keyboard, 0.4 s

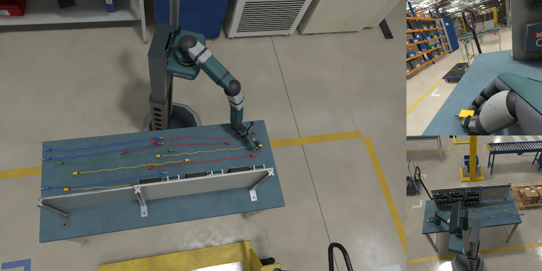R 604 1909 711, 80 60 6, 8 0 -100, 2, tips 15 35 125, 16 59 126, 7 43 74. Base. Camera 2802, 10 92 37, 99 -11 0

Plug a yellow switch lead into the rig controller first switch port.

> r6 x2 thumb 1 4 -1 index 0 -3 -1 middle 0 0 -4
